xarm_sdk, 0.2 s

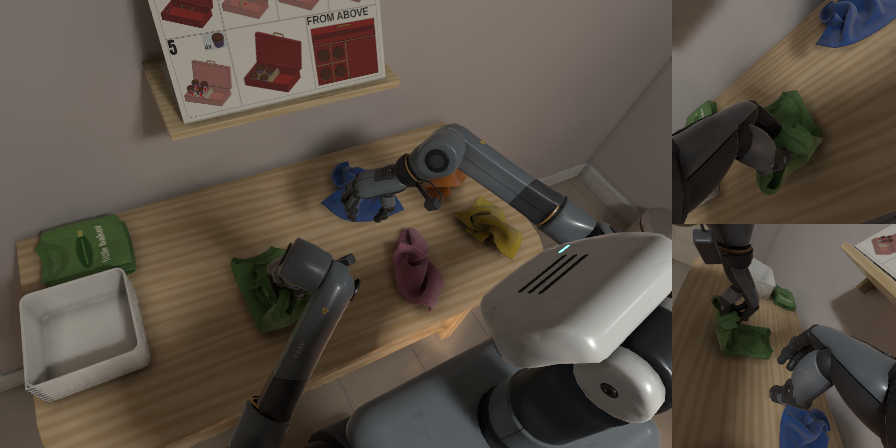R 506 -154 1004, 0 1 -100, 57 82 1, 35, tips 17 21 123, 26 72 125, 6 72 125, -15 72 121. L 443 35 900, -27 -1 -96, -96 -4 27, 2, tips 17 -42 121, 25 -61 125, 6 -61 124, -13 -56 121. Base. Camera 63 228 1757, 48 -33 -81, -45 -89 10
right.set_servo_cartesian([506.0, -153.5, 1003.6, 179.4, -0.6, 145.3])
right.set_gripper_position(308)
right.move_thumb(16.6, 21.2, 123.4)
right.move_index(25.8, 72.4, 124.9)
right.move_middle(5.6, 72.5, 124.7)
right.move_ring(-14.8, 72.2, 120.8)
left.set_servo_cartesian([443.4, 35.2, 900.3, 164.6, 0.2, -87.8])
left.set_gripper_position(19)
left.move_thumb(16.9, -42.3, 121.5)
left.move_index(24.8, -61.0, 124.8)
left.move_middle(5.6, -60.7, 123.7)
left.move_ring(-13.4, -55.8, 120.9)
base.move(0.0, 0.0, 0.0)

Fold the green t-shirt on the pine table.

right.set_servo_cartesian([505.5, -153.5, 1003.2, 179.4, -0.6, 145.3])
right.move_thumb(16.6, 20.9, 123.4)
right.move_index(25.4, 71.8, 124.8)
right.move_middle(5.6, 72.8, 124.7)
right.move_ring(-14.4, 72.3, 120.8)
left.set_servo_cartesian([458.2, 35.3, 902.4, 162.3, 0.1, -87.8])
left.set_gripper_position(0)
left.move_thumb(21.2, -71.4, 105.4)
left.move_index(22.8, -39.2, 115.6)
left.move_middle(5.6, -51.5, 119.7)
left.move_ring(-13.5, -55.8, 121.4)
base.move(-0.1, 0.0, 0.0)
